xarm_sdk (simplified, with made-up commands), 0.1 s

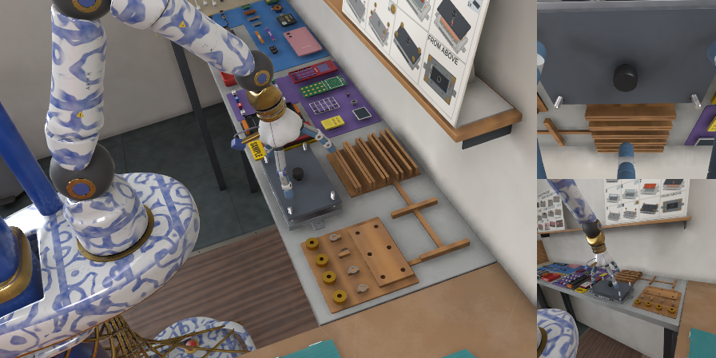R 457 -20 931, 18 -3 -98, 60 80 9, 142, tips 0 -81 147, 70 41 147, -70 40 147. Base. Camera 189 -841 1695, 18 72 -68, 91 -38 -17
arm.set_servo_cartesian([457.1, -20.2, 931.5, 174.8, 9.3, 142.4])
arm.set_gripper_position(850)
arm.move_thumb(0.0, -80.7, 147.0)
arm.move_index(70.2, 40.7, 147.0)
arm.move_middle(-70.0, 40.1, 147.3)
base.move(0.0, 0.0, 0.0)

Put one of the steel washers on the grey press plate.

arm.move_thumb(0.0, -82.8, 146.1)
arm.move_index(71.2, 41.4, 146.5)
arm.move_middle(-71.2, 40.6, 146.8)
